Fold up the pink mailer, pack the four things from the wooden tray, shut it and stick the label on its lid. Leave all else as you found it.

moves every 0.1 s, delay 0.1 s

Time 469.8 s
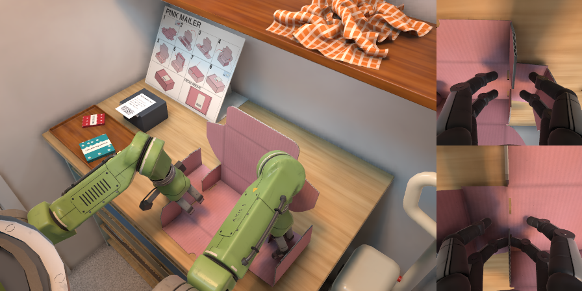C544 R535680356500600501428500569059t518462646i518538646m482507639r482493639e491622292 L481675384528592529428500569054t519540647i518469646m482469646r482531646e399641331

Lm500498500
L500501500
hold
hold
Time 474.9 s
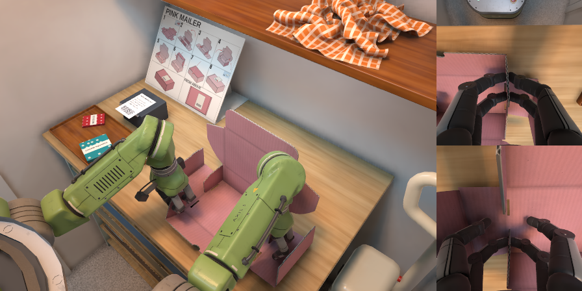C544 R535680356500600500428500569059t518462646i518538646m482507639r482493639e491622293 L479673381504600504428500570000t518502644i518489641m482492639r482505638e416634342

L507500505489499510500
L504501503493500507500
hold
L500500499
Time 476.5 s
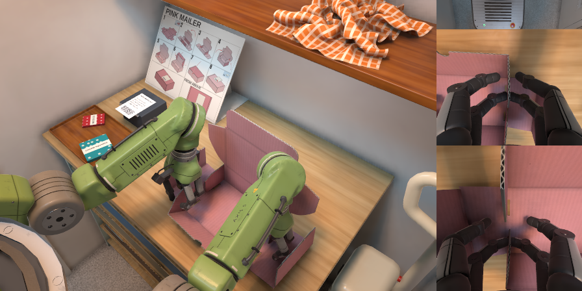C544 R535681356500600500428500569059t518462646i518538646m482507639r482493639e491622292 L481673383491599490428500569023t518516647i518477640m482492639r482505638e425628348

L502504503e503498502
L505506506e506498504
L507510508e507498506
L508513509e508499507
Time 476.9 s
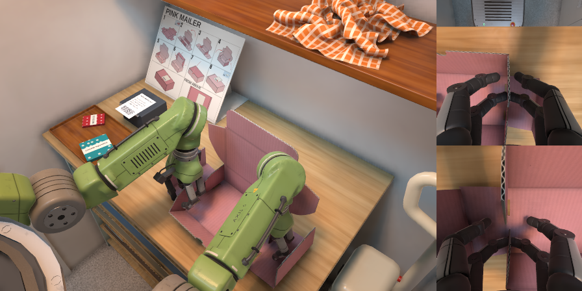C544 R535681356500600500428500569059t518462646i518538646m482507639r482493639e491622293 L483674385491599490428500569022t518516646i518477640m482492639r482505638e427627349

L508515509
L506517508
L504517506500500500500
L502515504
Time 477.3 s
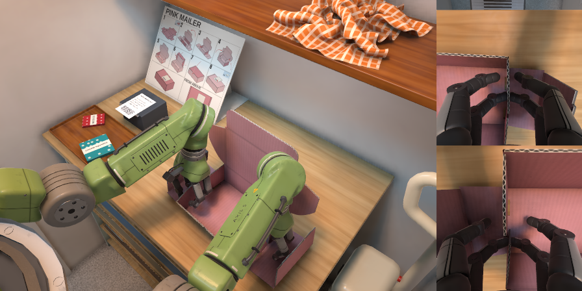C544 R535681356500600500428500569059t518462646i518538646m482507639r482493639e491622292 L487679389490599490428500569022t518516646i518477640m482492639r482506638e430628352

L500510501
hold
hold
hold
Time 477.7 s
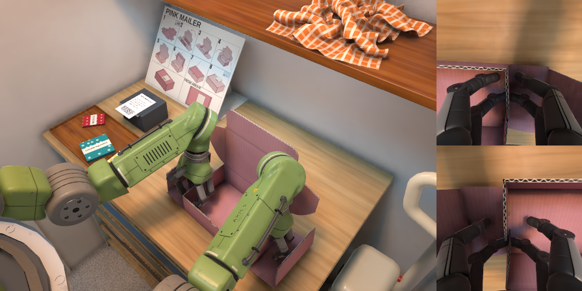C544 R535681356500600500428500569059t518462646i518538646m482507639r482493639e491622292 L488682390491599490428500569022t518516646i518477640m482492639r482506638e430628352

Rt500517501i500489501
Ri500487499
Rt500518500i500484497
Rt500519497i500484496
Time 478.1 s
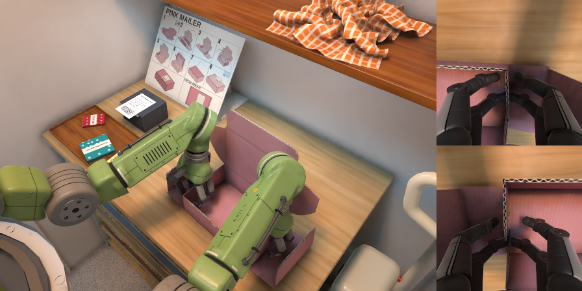C544 R535681356500600500428500569030t518479647i518526646m482507639r482493639e491622292 L488682390491599490428500569022t518516646i518477640m482492639r482506638e430628352

Rt500519496i500485495
Rt500514496i500485494
Ri500486494
Rt500505498i500487494
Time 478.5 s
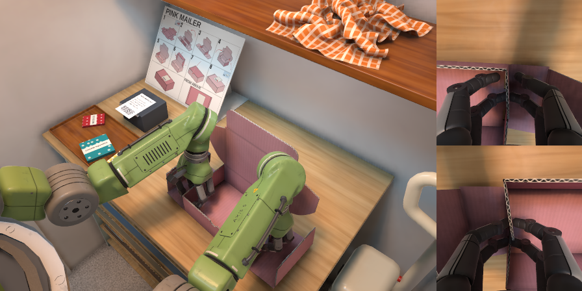C544 R535681356500600500428500569000t518496644i518511641m482507639r482493639e491622292 L488682390491599490428500569022t518516646i518477640m482492639r482506638e430628352

hold
Rt500504498i500488495
Rt500508497
Rt500511495
Rt500514493 Lt500511500i500498503m500493502r500510504
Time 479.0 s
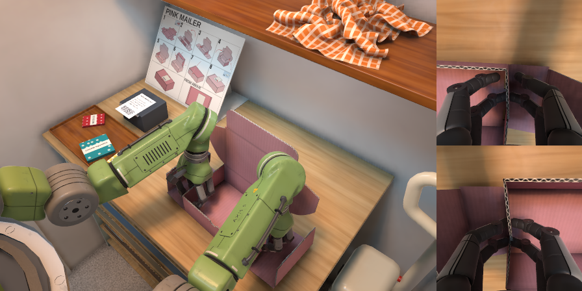C544 R535681356500600500428500569000t518496645i518510641m482507639r482493639e491622292 L488682390491599490428500569022t518516646i518477640m482492639r482506638e430628352

Rt500516492i500488494 Lt500517500i500485503m500491501r500510502
Rt500517492 Li500485503m500486505r500509501
Li500484502m500485505r500511502
Li500484501m500485504r500515504
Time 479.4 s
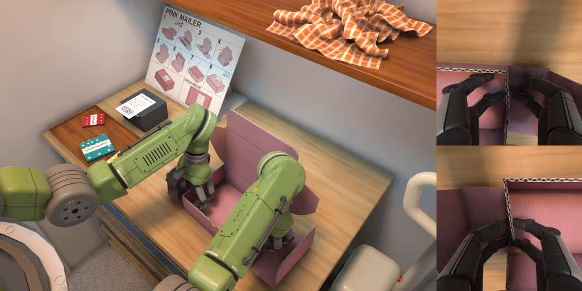C544 R535681356500600500428500569000t518499644i518512642m482507639r482493639e491622292 L487683390490599490428500569053t518532646i518462644m482479643r482516640e430629352

Li500484500m500484503r500515504
Li500484499m500484502r500511503
Li500484498m500484501r500506503
Li500484497m500483500r500503502
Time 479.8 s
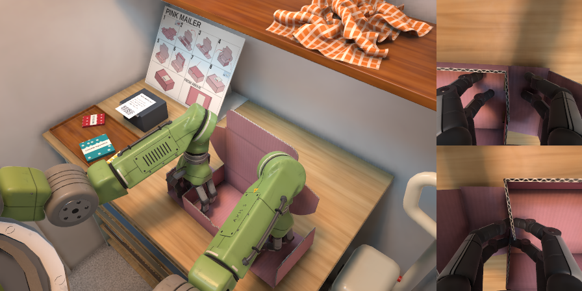C544 R535681356500600500428500569000t518499644i518513642m482507639r482493639e491622292 L487683390490599490428500569073t518532646i518443644m482460646r482531645e430628352

Li500485497m500483499r500503502
Li500488497m500483498r500504502
Li500491498m500483497r500505502
Li500493499m500483496
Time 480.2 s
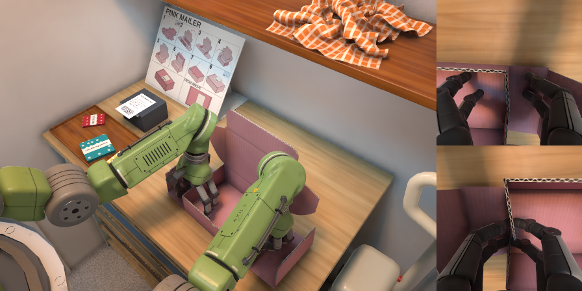C544 R535681356500600500428500569000t518499644i518513642m482507639r482493639e491622292 L487683390490599490428500569089t518532646i518427640m482440645r482534647e430628352

Li500495499m500484495
Li500495499m500487496r500501499
L499500500i500495499m500490497r500499498
Li500495499m500493498r500498497
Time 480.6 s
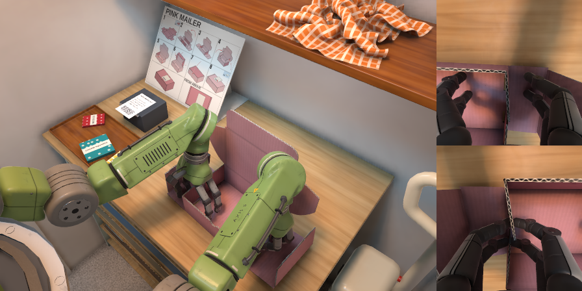C544 R535681356500600500427500569000t518499644i518513642m482507639r482493639e491622292 L487683390490599490428500569096t518532646i518420639m482422640r482535647e430629352

L499500500i500495499m500494498r500496497
L499500500i500495498m500494498r500497499
Li500495498r500500501
Li500495498m500496499r500501502
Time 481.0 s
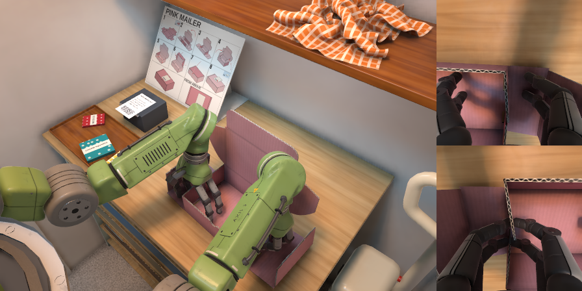C544 R535681356500600500427500569000t518499644i518513642m482507639r482493639e491622292 L487683390490599490428500569102t518532646i518414638m482415638r482531645e430629352

R499503500 L499488500i500496499m500496499r500501503
R499505500 L499468500i500496499m500496499
R499506499 L501454503500500498500t500499500i500496498m500496498r500501501
L503452508500500494500i500495498m500495498
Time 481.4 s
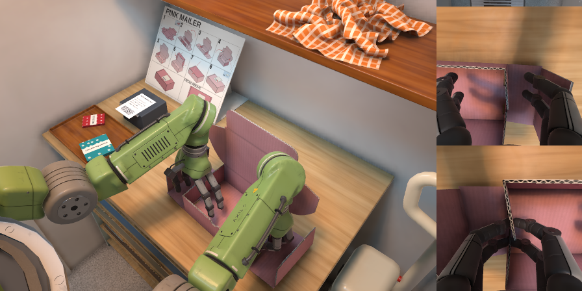C544 R535681356500600500427500569000t518499644i518513642m482507639r482493639e491622292 L487671390492599491428501569108t518532646i518408636m482410636r482533647e430624353

L502457517498501489500i500495497m500495498r500500499
L499465528496501484500i500495497m500496498
L490478534492500481500t500499499i500495496m500495497
L478494535487500481500i500496497m500495497
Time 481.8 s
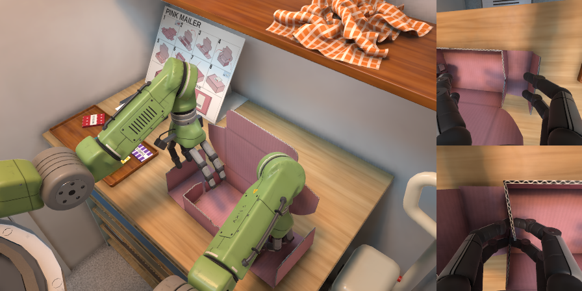C544 R535681356500600500428500569000t518500644i518513642m482507639r482493639e491622292 L487657401514598485431521569113t518531646i518402632m482405634r482532647e427621359

L476513528487500486500t500499499i500496498
L484533517493500493500t500499500m500496497
L493544506t500499500i500498498m500496497
L500544499
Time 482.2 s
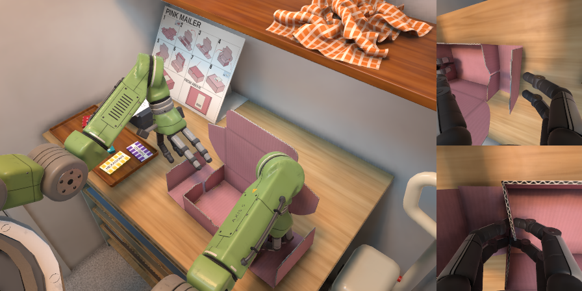C544 R535681356500600500428500569000t518500644i518513642m482507638r482493639e491622292 L480668409527592472435538566116t518530645i518397629m482399630r482533647e421627364

L503539496i500498498
L504531495i500495495
L505520494
L507509492t500499499i500496496
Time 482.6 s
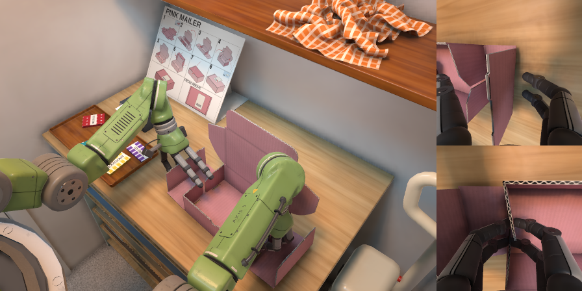C544 R535681356500600500428500569000t518500644i518513642m482507638r482493639e491622292 L481682407526593473435538566115t518530645i518398630m482397628r482533647e420631362

L508502491
L506497492
L505492494
L505487495499500499500t500499499
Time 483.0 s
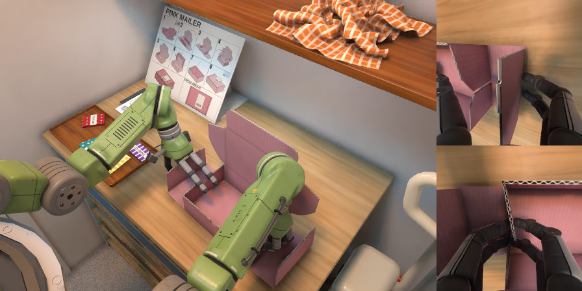C544 R535681356500600500428500569000t518500644i518513642m482507638r482493639e491622292 L484681404526593474435537566116t518530645i518397629m482397628r482533647e421632360

L505483494497500498500t500494497
L506482493496500496500t500492497
L508482491495500495500t500490496
L510483489493500494500t500489496
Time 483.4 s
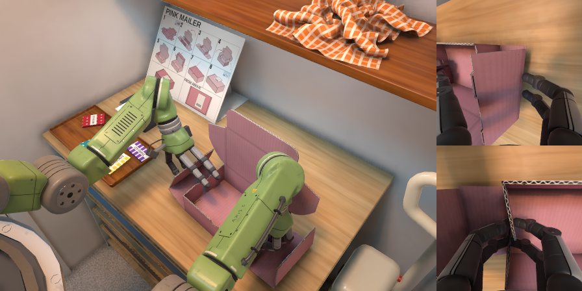C544 R535681356500600500427500569000t518500644i518513642m482507638r482493639e491622292 L486673402531590469437544564113t518526642i518397629m482397628r482533647e421630361

L512485488493500494500t500488496
L512489487494500494500t500492497
L511493487495500495500t500499501
Re501502501 L511496488496500496500t500507504e500496498
